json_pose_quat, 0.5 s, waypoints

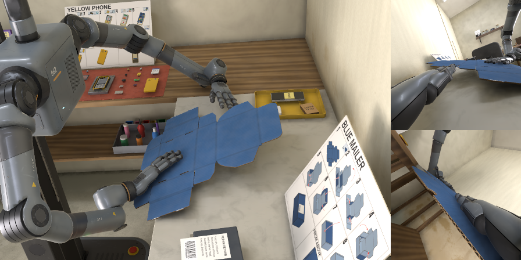R 381 -17 743, 66 36 -66, 41 57 71, 28, tips 59 103 74, 33 143 96, 6 152 103, -22 143 98. L 532 300 805, -10 -60 -79, -41 75 -52, 28, tips 57 -103 74, 33 -142 96, 6 -153 102, -22 -144 97. Base. Camera 660 -1117 1686, -13 82 -55, 99 9 -10
{"right": {"position": [0.381, -0.017, 0.743], "rotation": [0.263, 0.340, 0.846, 0.316], "gripper": 0.028, "thumb": [0.059, 0.103, 0.074], "index": [0.033, 0.143, 0.096], "middle": [0.006, 0.152, 0.103], "ring": [-0.022, 0.143, 0.098]}, "left": {"position": [0.532, 0.300, 0.805], "rotation": [0.116, 0.184, -0.928, 0.302], "gripper": 0.028, "thumb": [0.057, -0.103, 0.074], "index": [0.033, -0.142, 0.096], "middle": [0.006, -0.153, 0.102], "ring": [-0.022, -0.144, 0.097]}, "base": [0.000, 0.000, 0.000]}

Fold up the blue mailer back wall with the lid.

{"right": {"position": [0.394, -0.018, 0.741], "rotation": [0.329, 0.313, 0.824, 0.339], "gripper": 0.026, "thumb": [0.056, 0.104, 0.075], "index": [0.033, 0.142, 0.096], "middle": [0.006, 0.152, 0.102], "ring": [-0.022, 0.141, 0.101]}, "left": {"position": [0.534, 0.300, 0.804], "rotation": [0.116, 0.185, -0.928, 0.303], "index": [0.033, -0.142, 0.097], "ring": [-0.021, -0.144, 0.098]}}
